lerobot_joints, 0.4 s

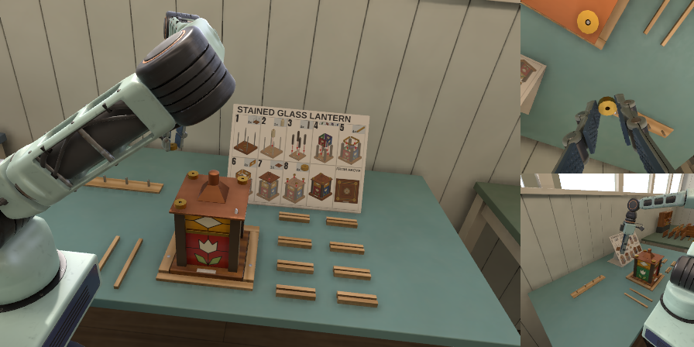R joints 92 55 99 110 -48 74 -27, 435 -155 242, 15 15 -98, -72 70 0, 25. Torso joints 357. Base. Camera -375 -401 657, 86 2 -51, 7 -99 8
{"j1.pos": 91.8, "j2.pos": 54.7, "j3.pos": 99.0, "j4.pos": 110.4, "j5.pos": -48.4, "j6.pos": 74.1, "j7.pos": -26.7, "grip.pos": 18, "t1.pos": 357.3, "forward.pos": 0.0, "left.pos": 0.0, "turn_left.pos": 0.0}

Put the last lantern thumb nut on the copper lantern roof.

{"j1.pos": 103.6, "j2.pos": 59.9, "j3.pos": 107.1, "j4.pos": 107.4, "j5.pos": -46.0, "j6.pos": 87.0, "j7.pos": -46.5, "grip.pos": 0, "t1.pos": 357.0, "forward.pos": 0.0, "left.pos": -0.1, "turn_left.pos": 0.0}
